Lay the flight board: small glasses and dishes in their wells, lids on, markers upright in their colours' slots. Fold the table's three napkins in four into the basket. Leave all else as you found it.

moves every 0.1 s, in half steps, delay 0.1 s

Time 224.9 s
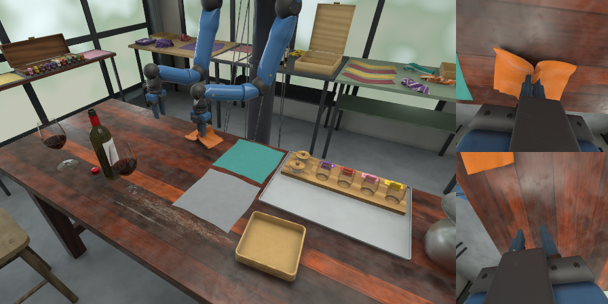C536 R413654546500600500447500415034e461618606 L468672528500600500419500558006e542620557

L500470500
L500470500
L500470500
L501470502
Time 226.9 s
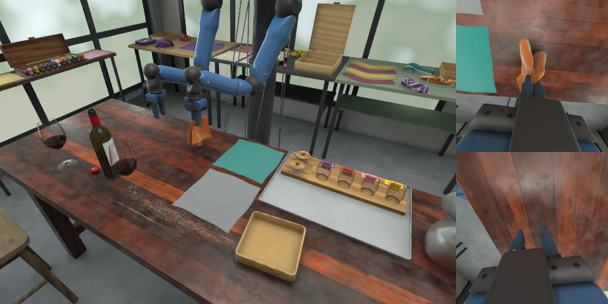C536 R413655546500600500447500415034e461618606 L465648512500600500419500558006e532615548

L495490479
L498494487
hold
hold
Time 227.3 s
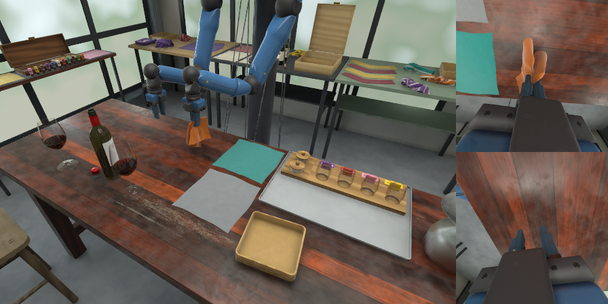C536 R413655546500600500447500415034e461618606 L464647508500600500419500558006e530613545

hold
hold
hold
hold
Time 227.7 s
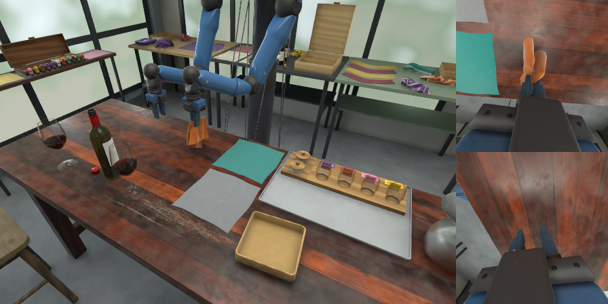C536 R413655546500600500447500415034e461618606 L464647508500600500419500558006e530613545

hold
hold
hold
hold
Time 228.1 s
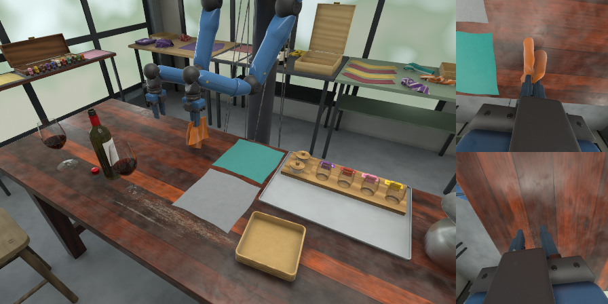C536 R413655546500600500447500415034e461618606 L464647508500600500419500558006e530613545

hold
hold
hold
hold
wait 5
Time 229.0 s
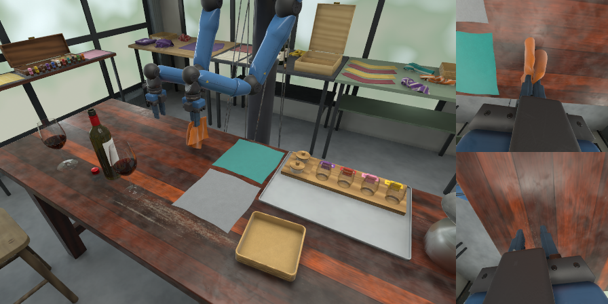C536 R413655546500600500447500415034e461618606 L464647508500600500419500558006e530613545

hold
hold
hold
hold
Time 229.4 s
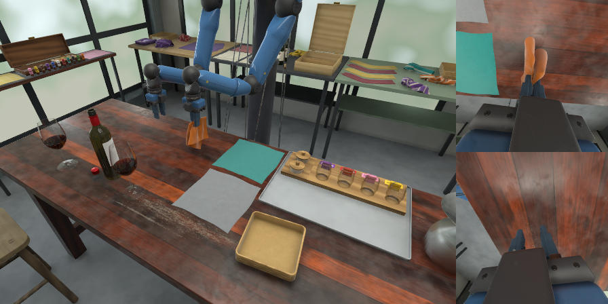C536 R413655546500600500447500415034e461618606 L464647508500600500419500558006e530613545

hold
hold
hold
hold
hold
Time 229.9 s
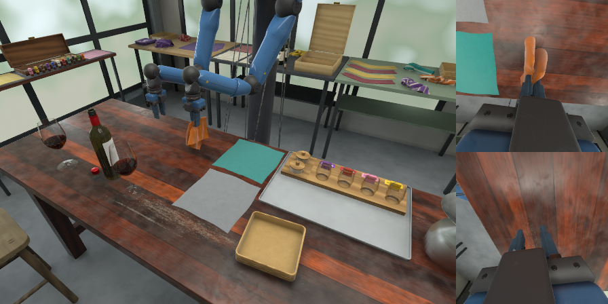C536 R413655546500600500447500415034e461618606 L464647508500600500419500558006e530613545

hold
hold
hold
hold
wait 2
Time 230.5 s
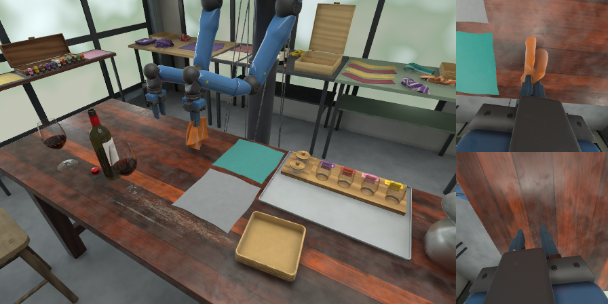C536 R413655546500600500447500415034e461618606 L464647508500600500419500558006e530613545

hold
hold
hold
hold
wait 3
